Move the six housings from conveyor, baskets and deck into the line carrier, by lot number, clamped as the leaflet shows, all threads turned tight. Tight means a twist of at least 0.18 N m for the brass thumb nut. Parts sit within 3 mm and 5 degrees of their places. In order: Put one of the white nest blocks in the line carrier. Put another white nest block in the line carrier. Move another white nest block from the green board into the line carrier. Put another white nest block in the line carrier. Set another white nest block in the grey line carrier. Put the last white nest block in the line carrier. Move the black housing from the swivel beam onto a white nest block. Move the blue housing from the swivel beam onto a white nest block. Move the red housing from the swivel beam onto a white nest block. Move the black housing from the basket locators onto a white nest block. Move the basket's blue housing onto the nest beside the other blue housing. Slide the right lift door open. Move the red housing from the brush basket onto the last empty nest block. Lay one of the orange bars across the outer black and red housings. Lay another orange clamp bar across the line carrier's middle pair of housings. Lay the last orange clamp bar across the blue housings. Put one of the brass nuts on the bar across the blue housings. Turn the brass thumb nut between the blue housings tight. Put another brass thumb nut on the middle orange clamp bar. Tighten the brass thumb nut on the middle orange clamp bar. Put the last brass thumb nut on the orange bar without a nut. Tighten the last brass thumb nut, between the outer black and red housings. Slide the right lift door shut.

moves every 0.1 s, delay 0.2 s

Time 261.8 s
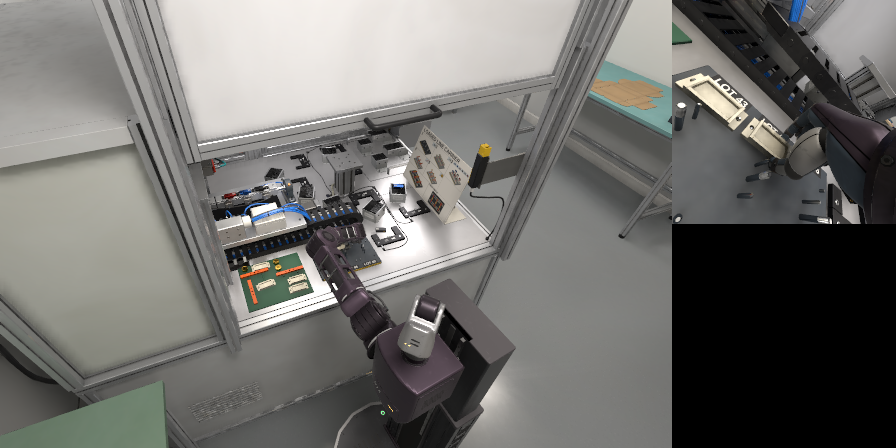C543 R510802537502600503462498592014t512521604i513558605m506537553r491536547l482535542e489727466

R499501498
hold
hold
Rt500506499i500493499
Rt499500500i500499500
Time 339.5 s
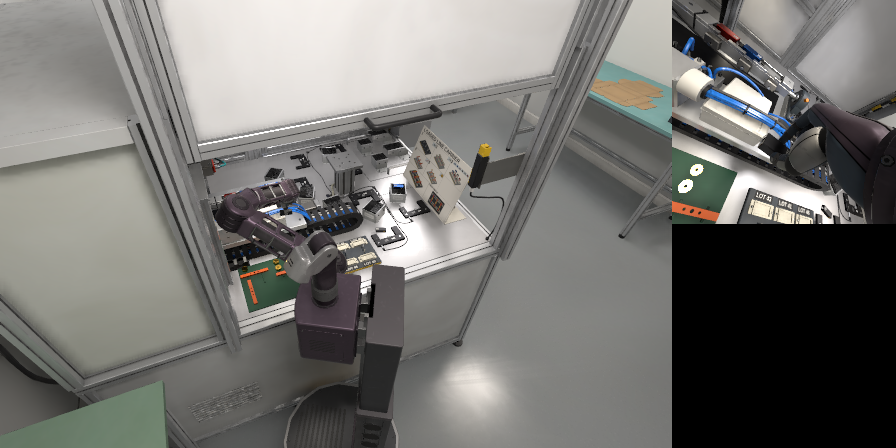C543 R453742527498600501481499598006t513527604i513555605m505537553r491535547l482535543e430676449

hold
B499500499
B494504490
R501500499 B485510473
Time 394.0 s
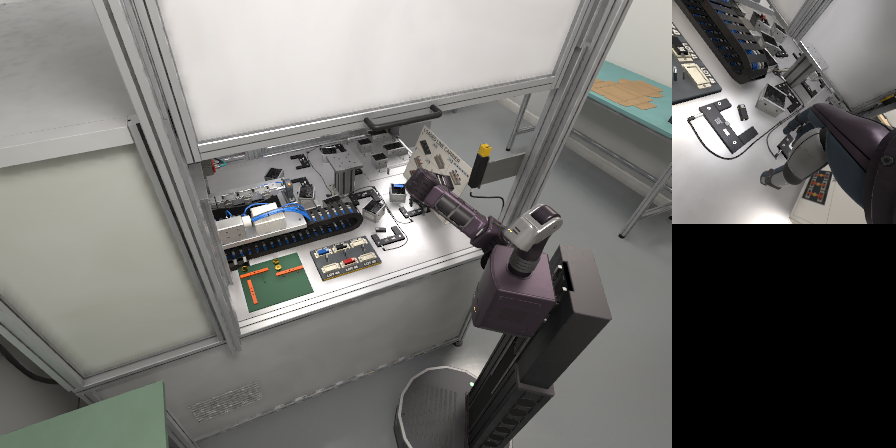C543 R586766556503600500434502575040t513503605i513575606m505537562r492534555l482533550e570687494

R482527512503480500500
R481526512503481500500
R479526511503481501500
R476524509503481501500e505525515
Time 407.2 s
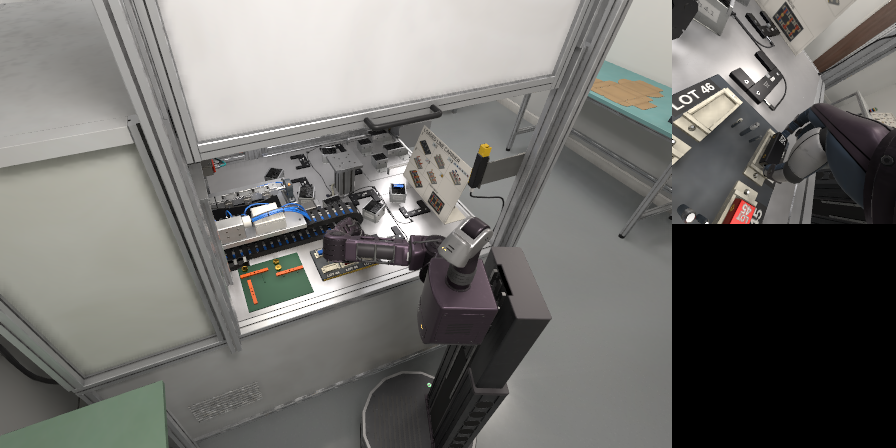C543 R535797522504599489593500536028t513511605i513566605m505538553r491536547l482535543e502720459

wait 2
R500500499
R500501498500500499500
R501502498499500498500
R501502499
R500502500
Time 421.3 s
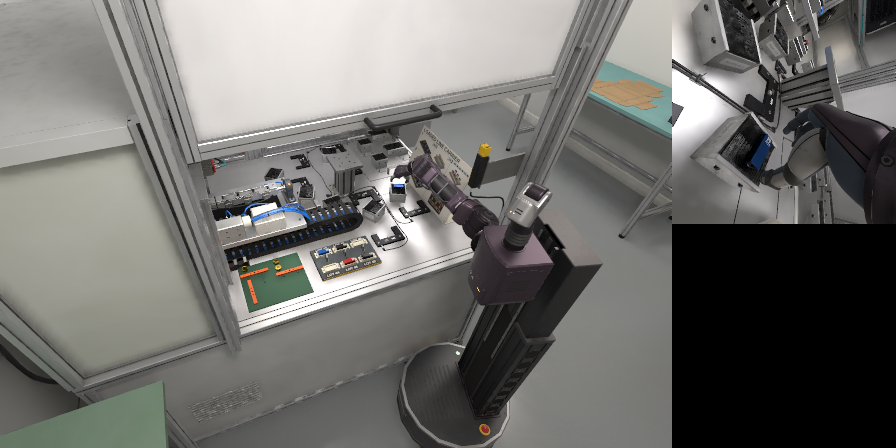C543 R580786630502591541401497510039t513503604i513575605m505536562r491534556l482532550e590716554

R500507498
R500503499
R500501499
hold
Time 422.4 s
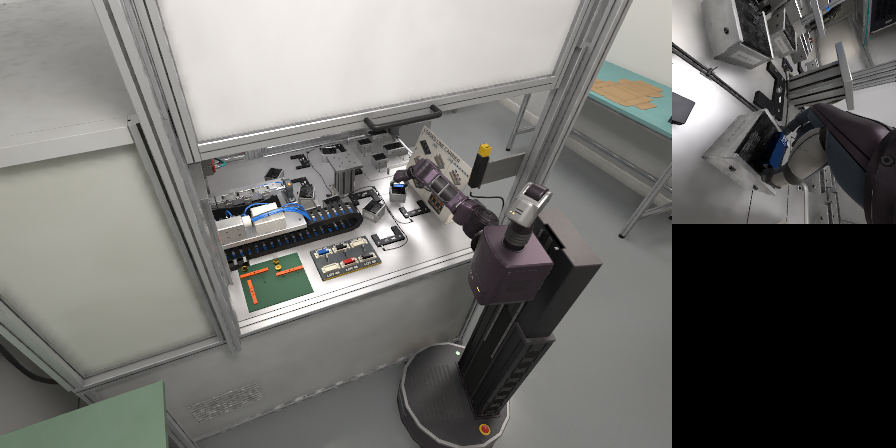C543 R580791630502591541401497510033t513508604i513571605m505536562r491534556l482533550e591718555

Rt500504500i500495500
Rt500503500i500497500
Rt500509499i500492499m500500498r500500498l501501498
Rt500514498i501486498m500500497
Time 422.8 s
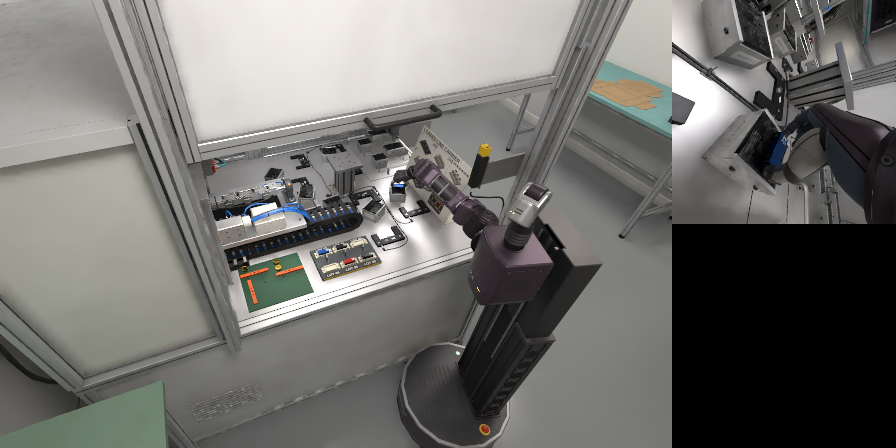C543 R580791630502591541401497510029t513510604i513567605m505536562r491534556l482532550e591718555

Rt501515498i502485498r500500497
R500493498t501516498i502484497m500500497l501500498
R500483498t501516498m500500497r500500498
R499473495498502500500r500500498l500500498
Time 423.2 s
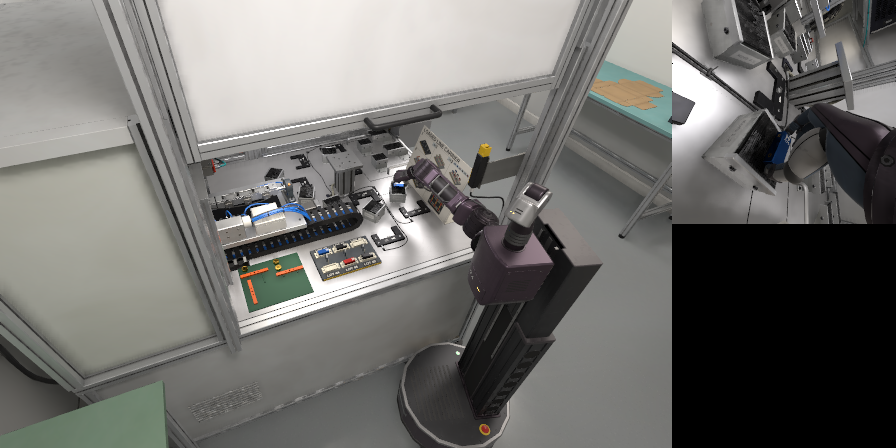C543 R580791630502591541401497510025t513513604i513564605m505537560r492534554l482533548e591718555

R498466488495506501500m500500497r500500498l500500498
R498465482492511503500
R499468479490514504500m500500497r500500498l500500498e484474485
R499472476489516504500e485474484
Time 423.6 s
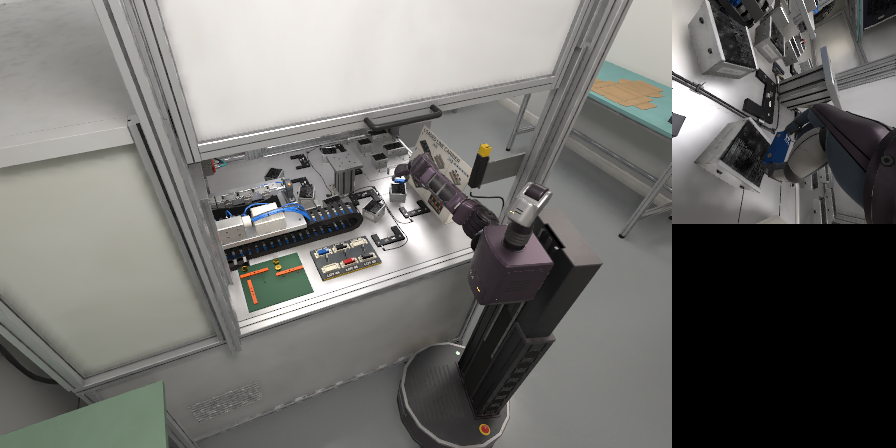C543 R579778626503593536402496518024t513513604i513564605m505537556r492534551l482533546e584710550

R497474474489516503500
R494479467490517503500m500501499r500501498l500501498
R490484459492518503500
R487489453493518503500
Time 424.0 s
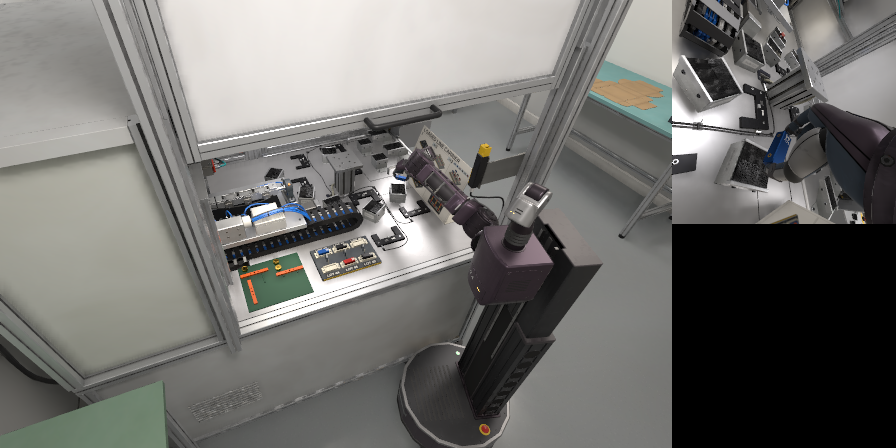C543 R578769617504597522408495538024t513513604i513564605m505537554r492534550l482533544e579702545

R485492448494518503500e474478458
R485491448494518503500m500500499r500501499l500501500e477478455
R486487449494519503500e480478451
R486482451495519503500e484478448
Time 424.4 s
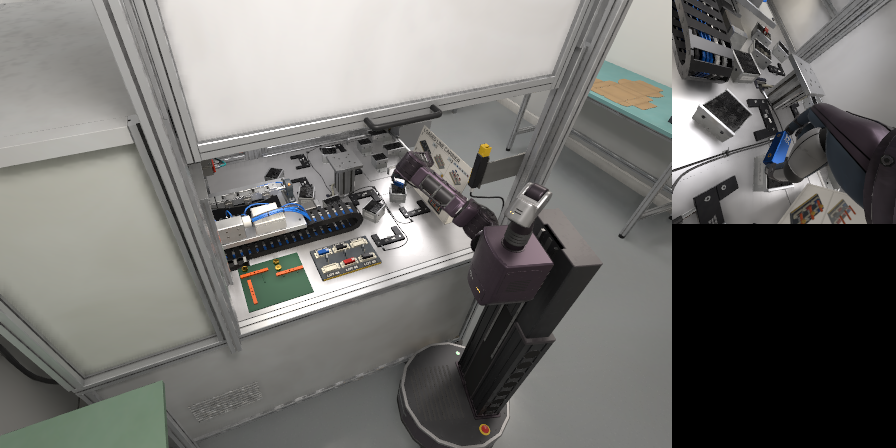C543 R573765598504599513420495560025t513513604i513564605m505538553r492534548l482534543e568693530

R485477452495519503500e489476444
R486474454495519502500e495475443
R487473456495518502500e501477444
R489476462496515502500e505480451
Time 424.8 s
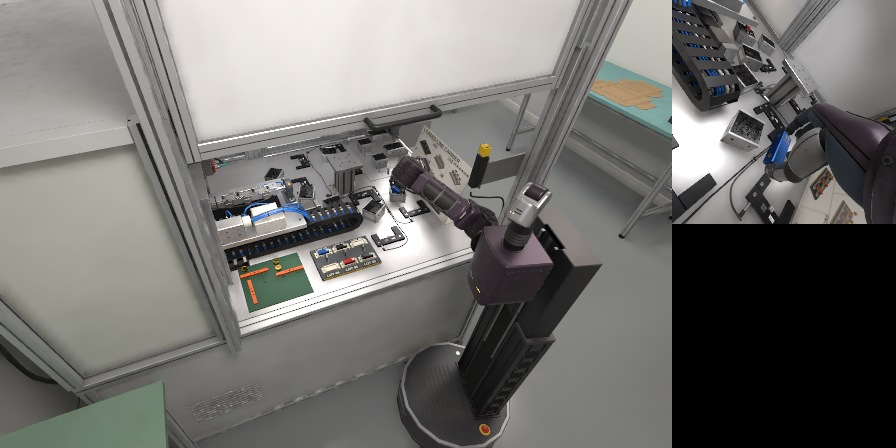C543 R566756576501600505442497581025t513513604i513564605m505537552r492535547l481535543e561681503

R492482471497512501500e506486462
R495488481498508501500e505491476
hold
hold
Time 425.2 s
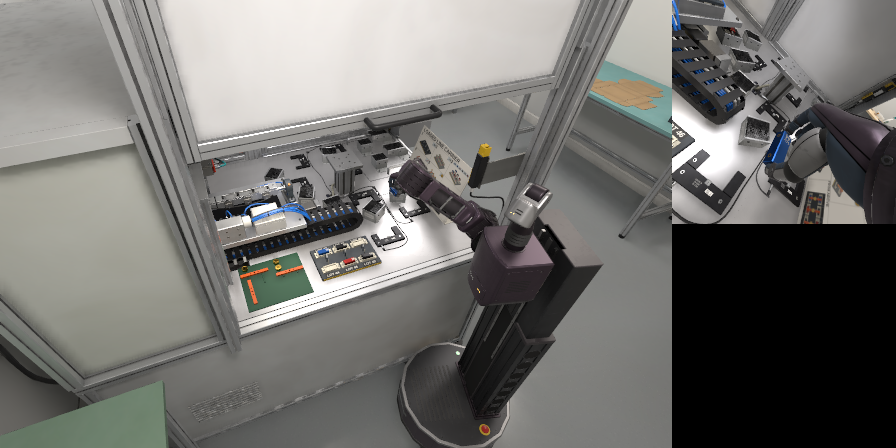C543 R562748564499600501458499591025t513513604i513564605m505537552r492535547l481535543e562675486

R500500499t502516498r500501499
hold
hold
B503502499
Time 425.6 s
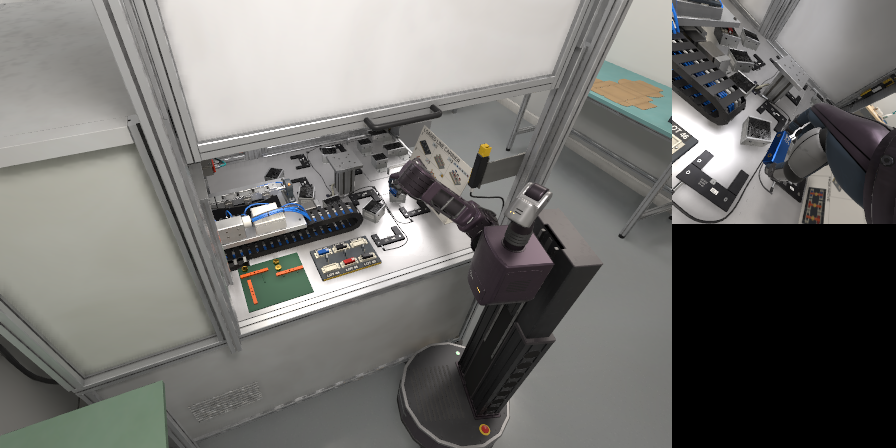C543 R562748564499600500458499591025t513513605i513564605m505537552r492536547l481535543e563674485

B509505496
B516508493
B523511491
B530514489
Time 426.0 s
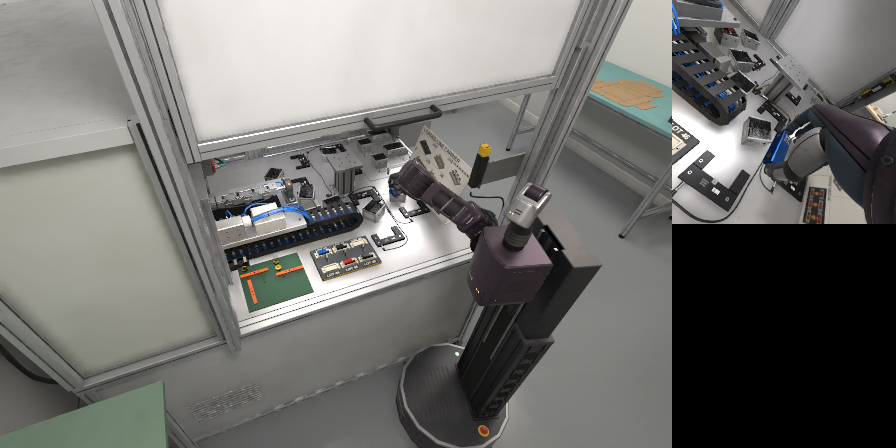C543 R562748563498600500459499591025t513513605i513564605m505537552r492536547l481535543e561674484

B535517486
B541520484
B546523482
B550525480
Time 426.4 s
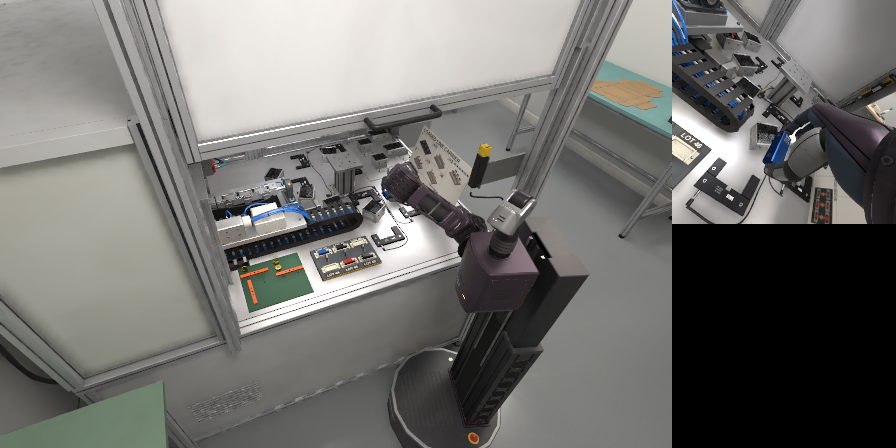C543 R552748558499600500462499592025t513513605i513564605m505537552r492536547l481535543e551674480

B553526479
B557527478
B561529476
B562530475
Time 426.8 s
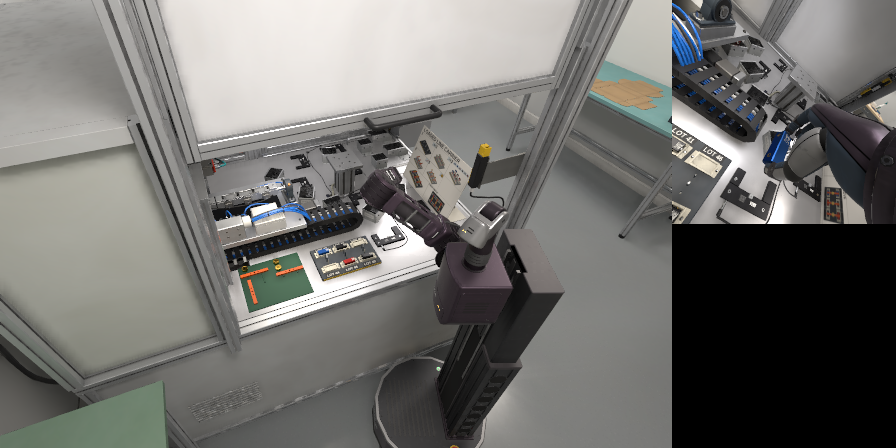C543 R536748550499600500469499595025t513513605i513564605m505537552r492536547l481535543e527674472

B564531474
B564531475
B563530475
B563530475
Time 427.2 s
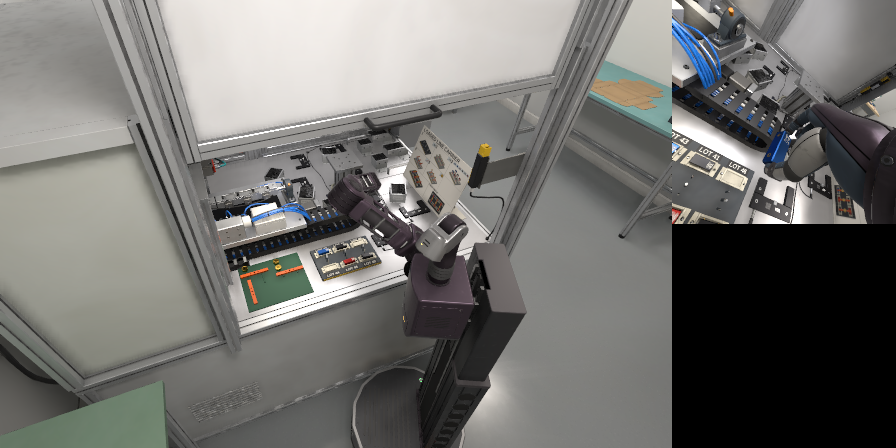C543 R519748543499600500475499597025t513513605i513564605m505537552r492536547l481535543e508674467

B561529476
B559528477
B557527478
B553526479
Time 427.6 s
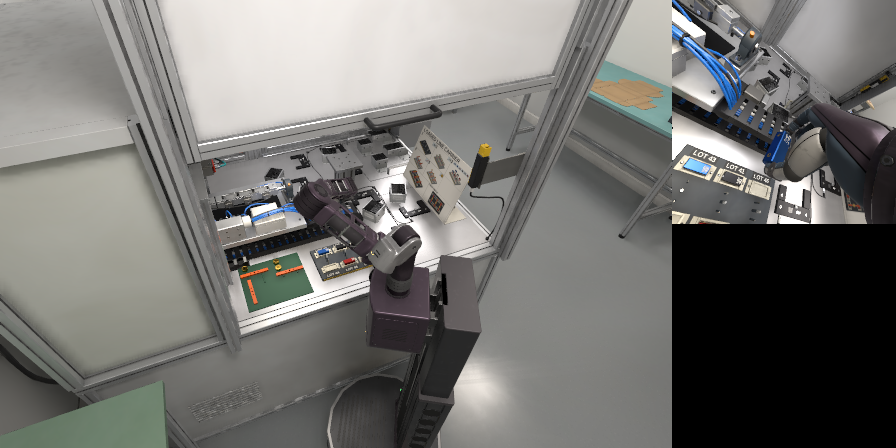C543 R498748537499600500483499599025t513513605i513564605m505537552r492536547l481535543e478674461

B548524481
B543521483
B538519485
B532516487
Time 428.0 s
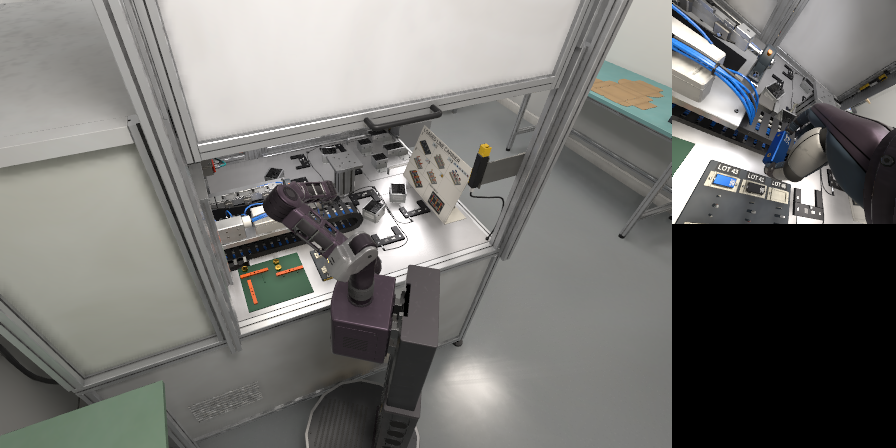C543 R483748533499600501489499599025t513513605i513564605m505537552r492536547l481535543e459674459

B526513489
B520510492
B514507495
B507503497
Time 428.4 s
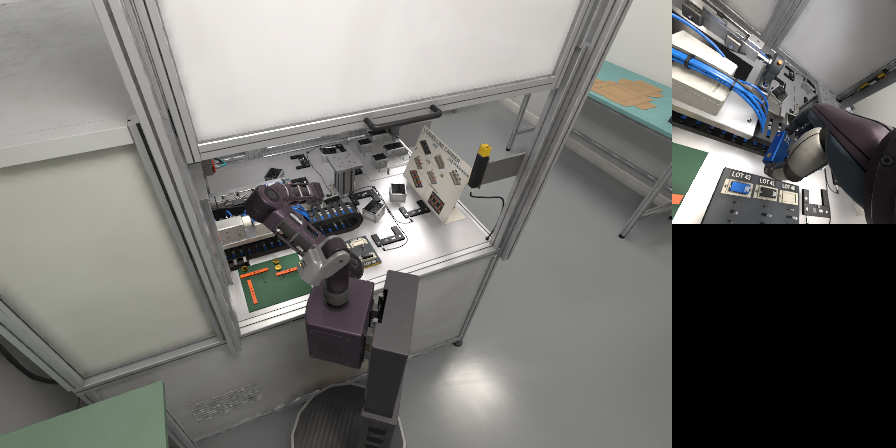C543 R475748531499600501493499600025t513513605i513564605m505537552r492536547l481535543e448674458

hold
hold
hold
hold
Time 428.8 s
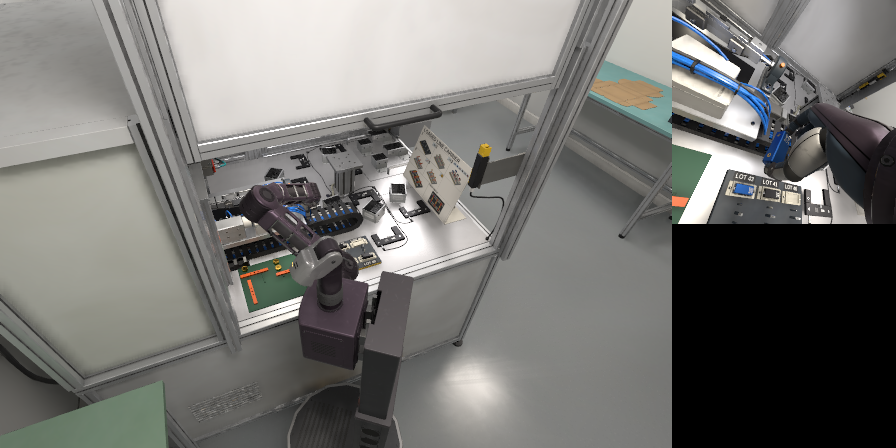C543 R474748531499600501493499600025t513513605i513564605m505537552r492536547l481535543e446674458

R499500498
R502503497500503499500
R505507494499507498500
R507512491498512497500
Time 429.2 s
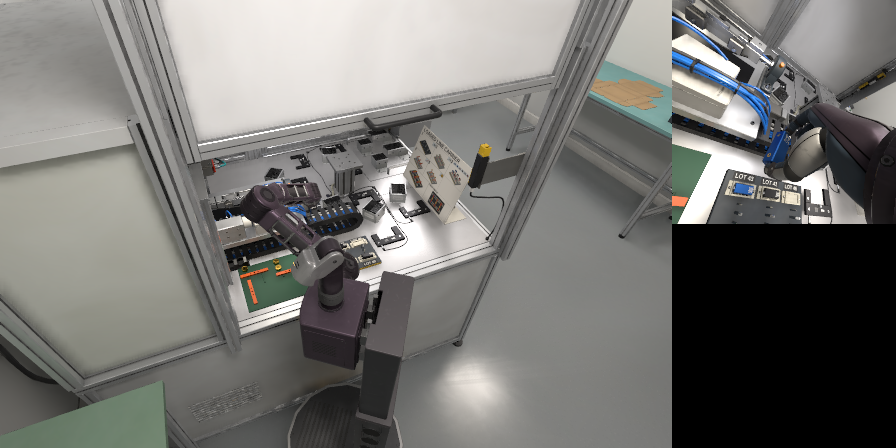C543 R474748531499600501493499600025t513513605i513564605m505537552r492536547l481535543e446674458

R508516489498515497500e496504498
R509518488497517496500e500500500
R510519488497517496500e499501501
R511519488497517495500
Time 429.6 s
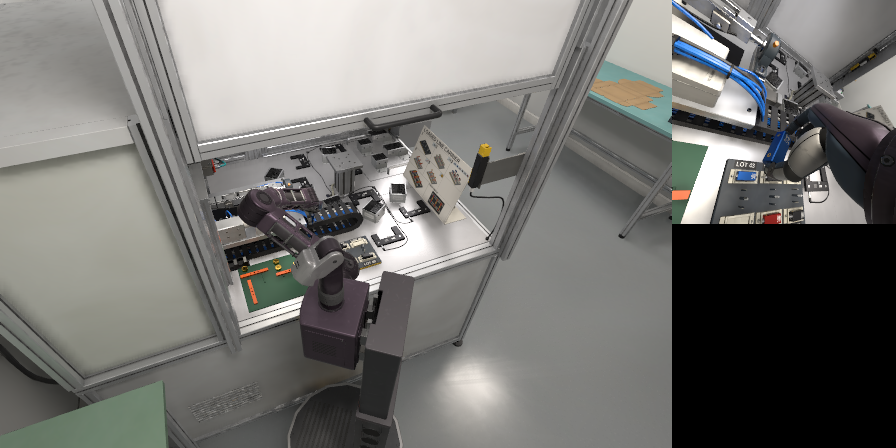C543 R477754527503600497514503599025t514513605i513564605m505537552r492536547l481535543e444676457

R511520487497518495500
R510520487497518496500e494512503
R510520488497518496500e491516503
R510520488497518496500e486525502
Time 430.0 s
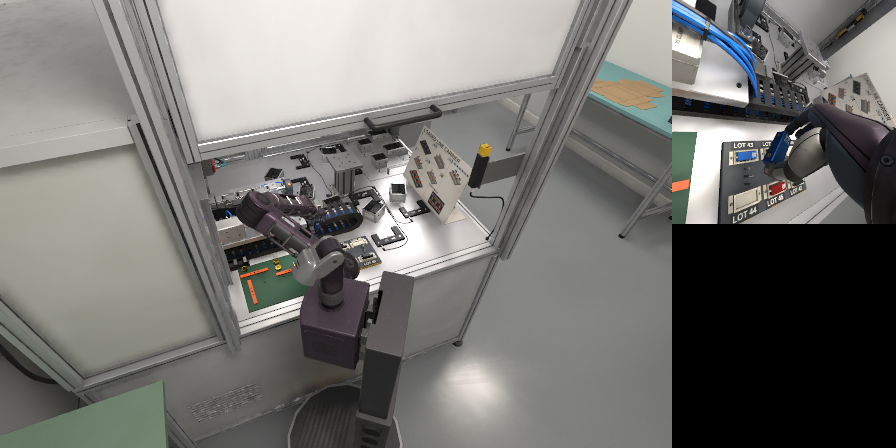C543 R482763522508599491538505592024t514513605i513564605m505537552r492536547l481535543e442680457

R510519488497518495500e482532500
R510520487497518495500e483535500
R510520487497518496500e486533501
R511520487497519496500e489532503
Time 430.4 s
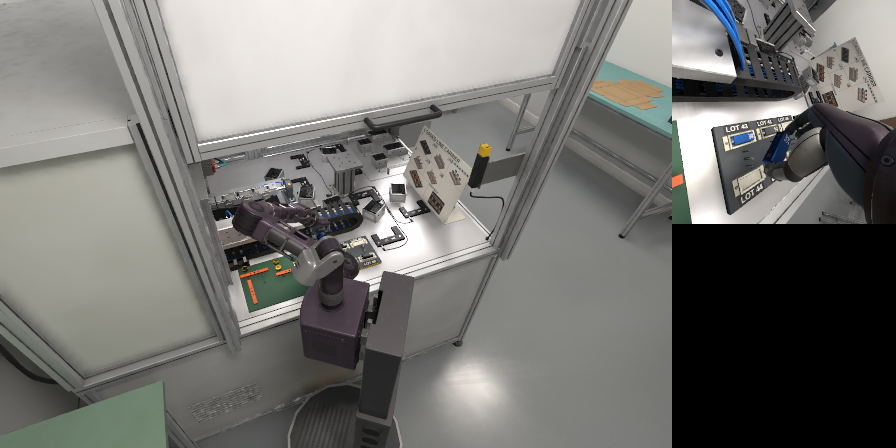C543 R486771518511598484560506580024t514513605i513564605m505537552r492536547l481535543e436691458

R511519488497519496500e491531504
R512520488497518496500e494528507
R512520488497518496500e496525508
R511520488497518495500e497527508
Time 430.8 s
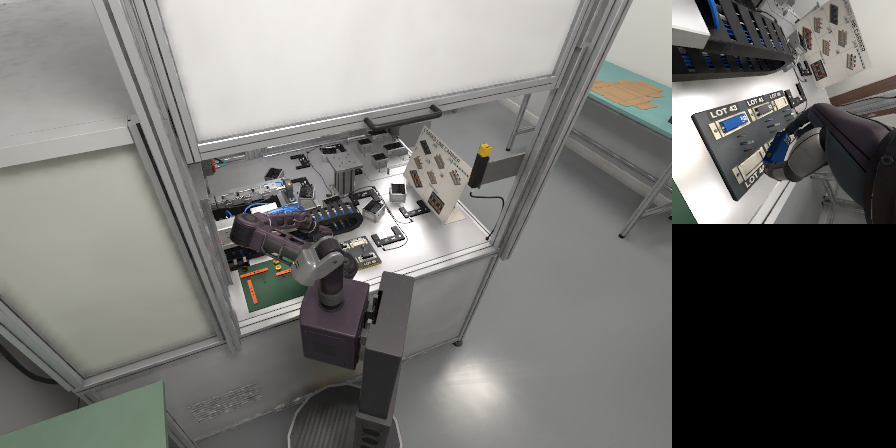C543 R490779513512597477578505562024t514513605i513564605m505537552r492536547l481535543e432704459

R510521488497518495500
R509527490497515497500
R507532492498511498500
R504529495
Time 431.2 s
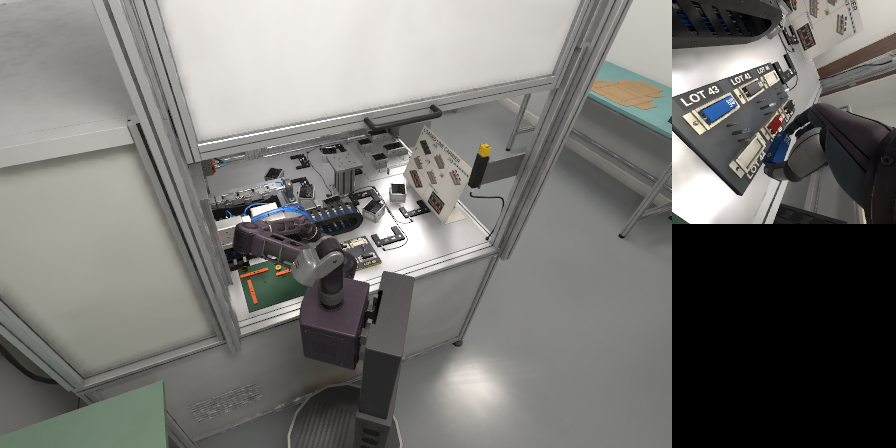C543 R494787509512595471590502543024t514513605i513564605m505537552r492536547l481535543e431712461

R502522497
R500513499
R500506499
R500502499
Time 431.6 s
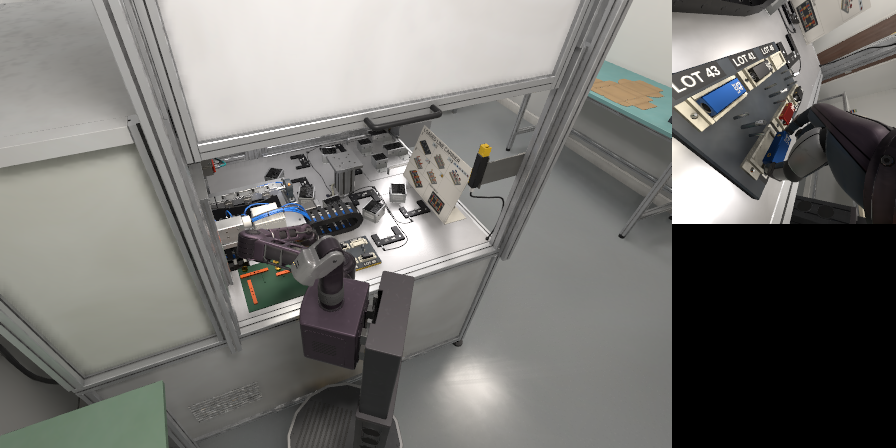C543 R495798507511594468593501537024t514513605i513564605m505537552r492536547l481535543e432723464

Re501499502
hold
hold
R501500499500501500500
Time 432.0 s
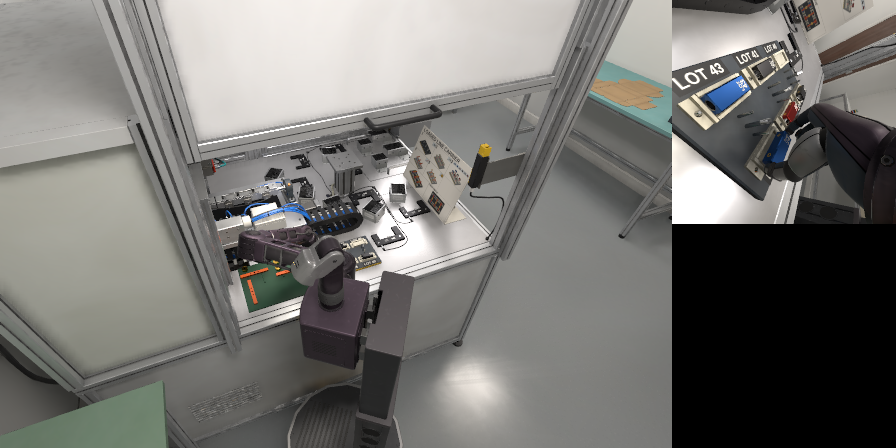C543 R495799507511594469593501537024t514513605i513564605m505537552r492536547l481535543e432724464

hold
hold
hold
hold
R501501500
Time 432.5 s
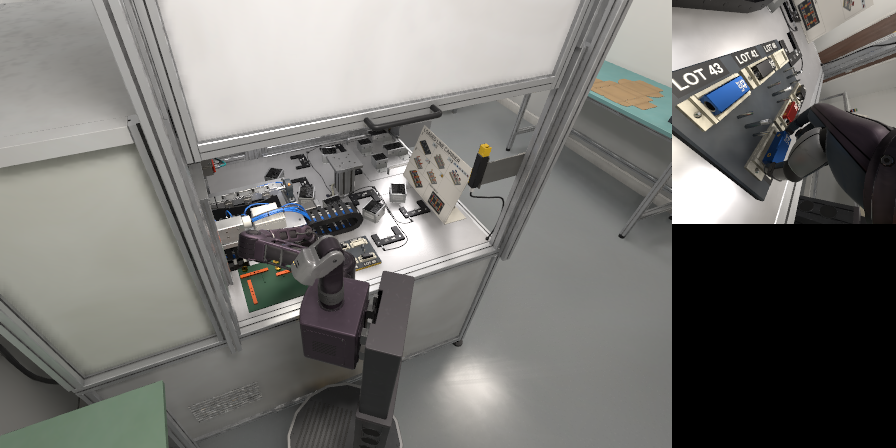C543 R495799507511594469593501536024t514513605i513564605m505537552r492536547l481535543e432724465

R501502500501501501500
R501503500
R501502499
R501502499t500516497i501486498
R500502499
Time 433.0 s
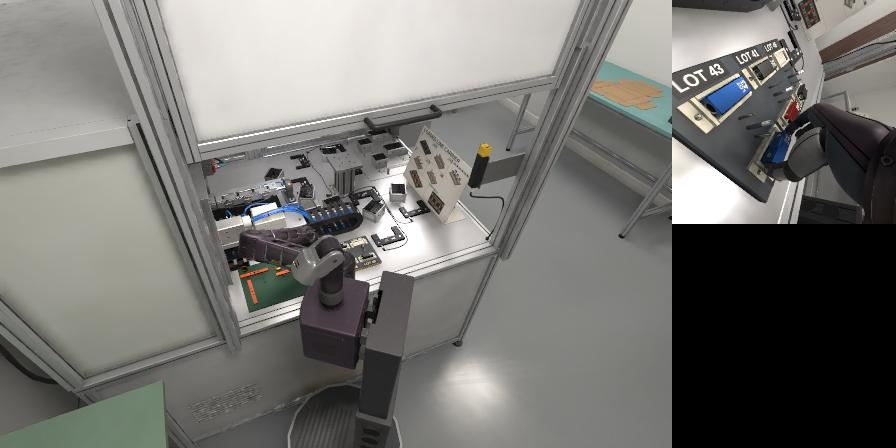C543 R495800508510595469594502535025t514513605i513564605m505537552r492536547l481535543e433725466

R500503499
R501504499
R501505499
R500499499500500500500
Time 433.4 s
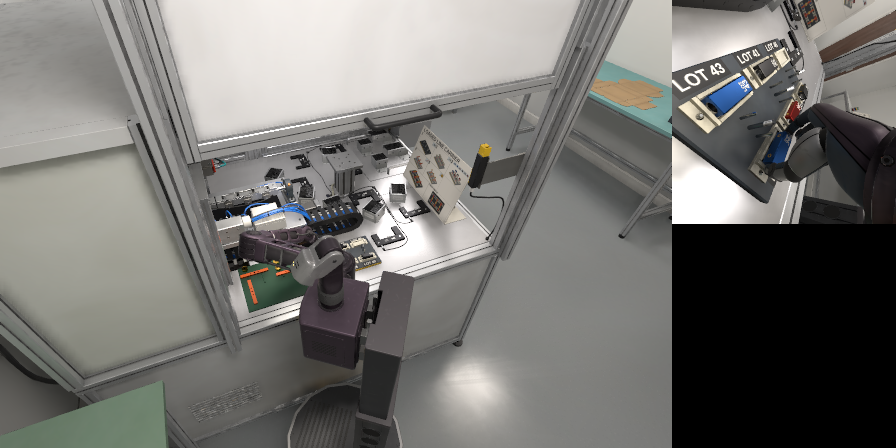C543 R495801508510595469594501535024t513513605i513563605m505537552r492536547l481535543e433725466

R500499499
hold
hold
hold
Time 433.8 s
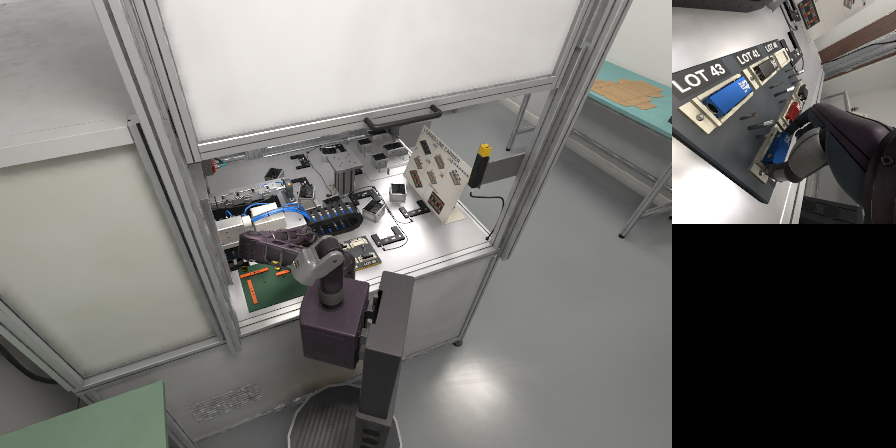C543 R495800508510595469594501535024t512513604i513563605m505537552r492536547l481535543e432726465

R501500499
R501499499
R501497499
R501496499
R500496499
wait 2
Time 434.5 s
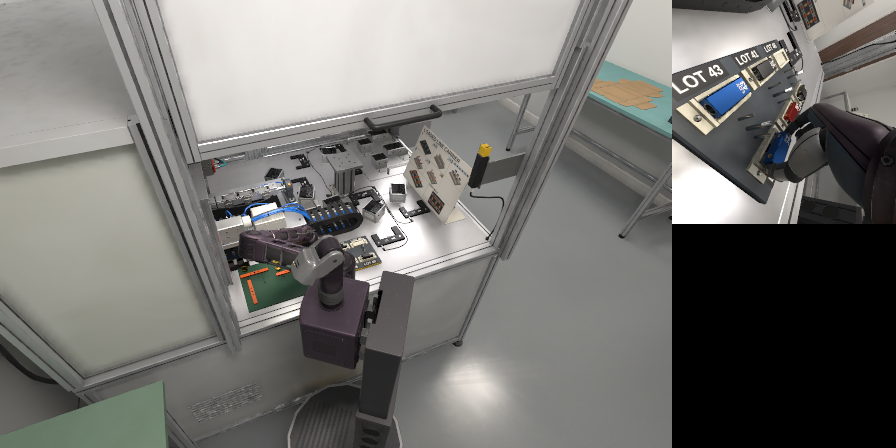C543 R495800508510595469594501535024t512513604i513564605m505537552r492536547l481535543e432725465

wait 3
R501500499502500500500t502516497
R501500498
R501501498502501501500
R500502499
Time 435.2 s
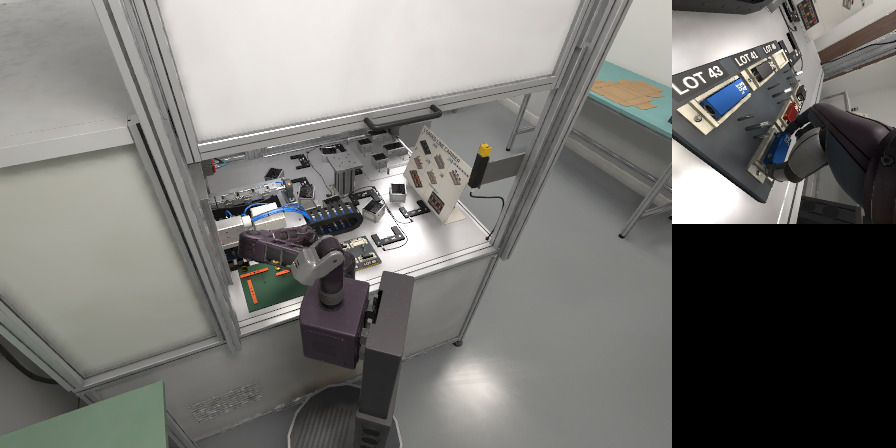C543 R495799508510595470594501535024t512513604i513564605m505537552r492536547l481535543e432725465

R500503499500500500500
R500503499
R500503498
R500504498
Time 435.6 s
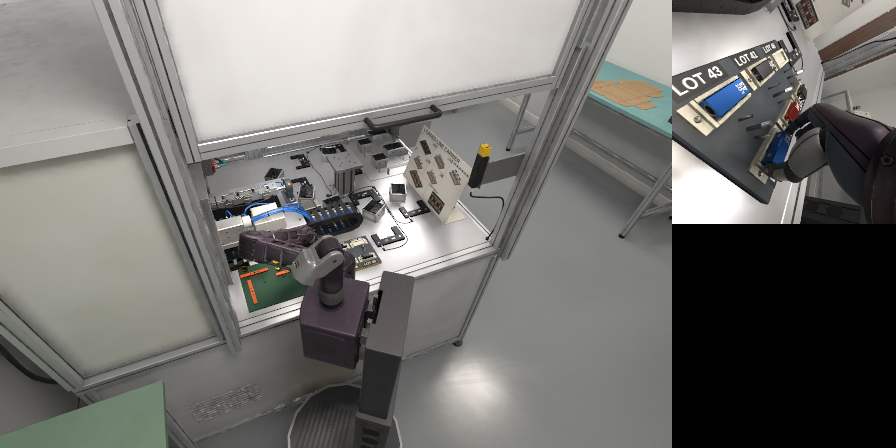C543 R495800508510595471594501535024t513513604i513564605m505537552r492536547l481535543e432725465

R500505498
R500500499
hold
hold
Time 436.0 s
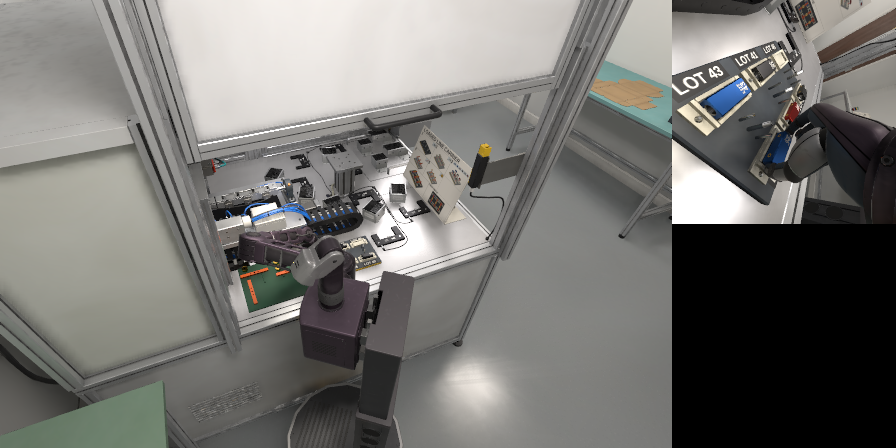C543 R495800508510595472594500535024t513513604i512564605m505537552r492536547l481535543e432726464

hold
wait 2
R500498498
R500496498
hold
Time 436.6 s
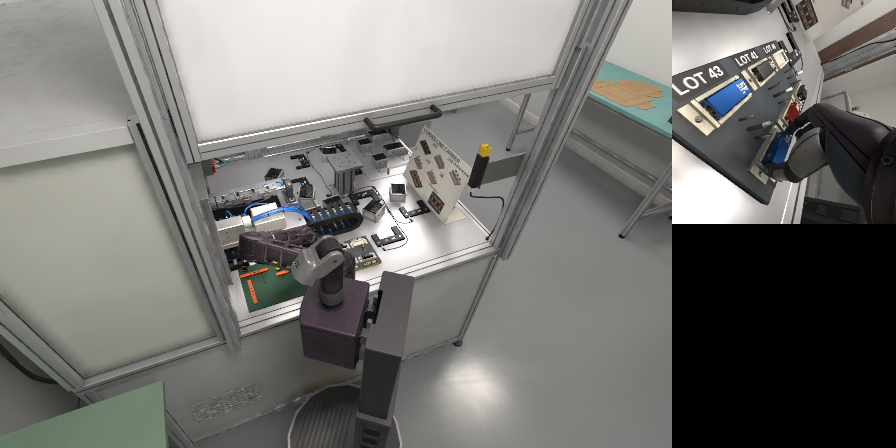C543 R495800508510595471594501535024t513513604i513564605m505537552r492536547l481535543e432726465

hold
hold
R501499499
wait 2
R500499499
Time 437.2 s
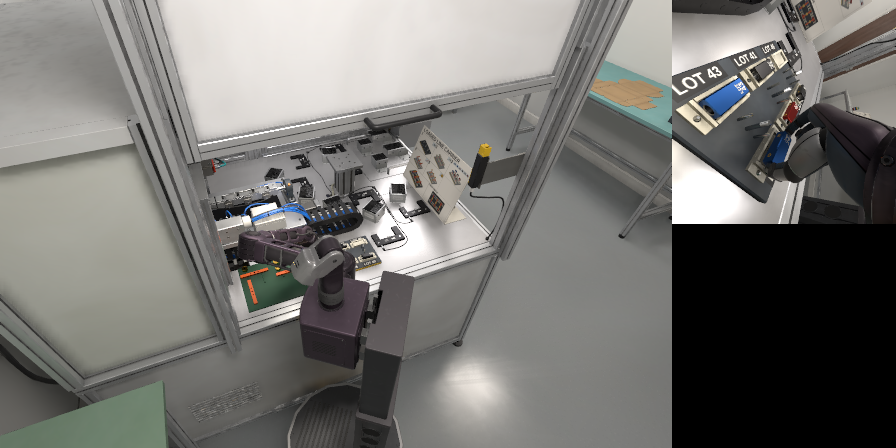C543 R495799508510595471594501535024t513513604i513564605m505537552r492536547l481535543e432725464

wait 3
R501500498501499501500
R501501498
R501502498
R501503498
